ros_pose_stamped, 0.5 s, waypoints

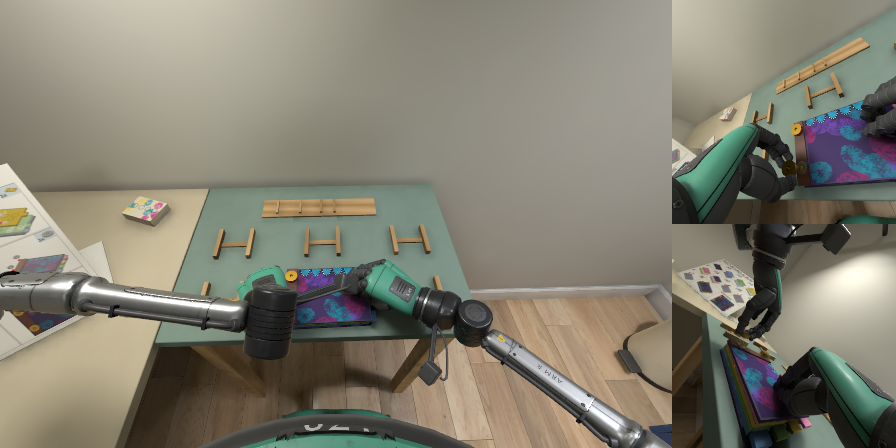R 360 -33 37, 35 55 -75, 38 65 66, 0, tips 14 49 121, 23 53 126, 3 53 126, -13 47 122, -27 49 109. L 316 100 64, 0 1 -100, -91 -40 0, 16, tips 15 -30 125, 24 -62 126, 6 -59 125, -10 -42 56, -22 -42 51. Base. Head 0 48. Camera 96 0 565, 64 0 -77, 0 -100 0
right_pose: {position: {x: 0.3598, y: -0.0328, z: 0.0366}, orientation: {x: 0.251, y: 0.902, z: 0.335, w: 0.103}}
right_gripper: {position: 0.0000}
right_thumb: {thumb_x: 0.0141, thumb_y: 0.0493, thumb_z: 0.1212}
right_index: {index_x: 0.0227, index_y: 0.0530, index_z: 0.1265}
right_middle: {middle_x: 0.0034, middle_y: 0.0525, middle_z: 0.1265}
right_ring: {ring_x: -0.0127, ring_y: 0.0469, ring_z: 0.1216}
right_little: {little_x: -0.0274, little_y: 0.0489, little_z: 0.1093}
left_pose: {position: {x: 0.3156, y: 0.1002, z: 0.0639}, orientation: {x: -0.838, y: 0.546, z: 0.003, w: 0.002}}
left_gripper: {position: 0.0160}
left_thumb: {thumb_x: 0.0147, thumb_y: -0.0298, thumb_z: 0.1247}
left_index: {index_x: 0.0239, index_y: -0.0621, index_z: 0.1256}
left_middle: {middle_x: 0.0065, middle_y: -0.0595, middle_z: 0.1253}
left_ring: {ring_x: -0.0101, ring_y: -0.0419, ring_z: 0.0561}
left_little: {little_x: -0.0220, little_y: -0.0420, little_z: 0.0511}
base: {forward: 0.0000, left: 0.0000, turn_left: 0.000}
head: {pan: -0.002, tilt: 0.834}

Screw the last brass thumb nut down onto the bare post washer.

right_pose: {position: {x: 0.3603, y: -0.0340, z: 0.0252}, orientation: {x: 0.254, y: 0.905, z: 0.327, w: 0.097}}
right_thumb: {thumb_x: 0.0159, thumb_y: 0.0481, thumb_z: 0.1224}
right_index: {index_x: 0.0209, index_y: 0.0442, index_z: 0.1235}
right_middle: {middle_x: 0.0041, middle_y: 0.0463, middle_z: 0.1243}
right_little: {little_x: -0.0274, little_y: 0.0488, little_z: 0.1093}
left_pose: {position: {x: 0.3219, y: 0.0883, z: 0.0598}, orientation: {x: -0.838, y: 0.546, z: 0.002, w: 0.000}}
left_gripper: {position: 0.0010}
left_thumb: {thumb_x: 0.0157, thumb_y: -0.0458, thumb_z: 0.1207}
left_index: {index_x: 0.0219, index_y: -0.0531, index_z: 0.1226}
left_middle: {middle_x: 0.0062, middle_y: -0.0529, middle_z: 0.1227}
left_ring: {ring_x: -0.0102, ring_y: -0.0421, ring_z: 0.0560}
left_little: {little_x: -0.0216, little_y: -0.0420, little_z: 0.0509}
base: {forward: 0.0000, left: 0.0001, turn_left: 0.000}
head: {pan: -0.005, tilt: 0.833}
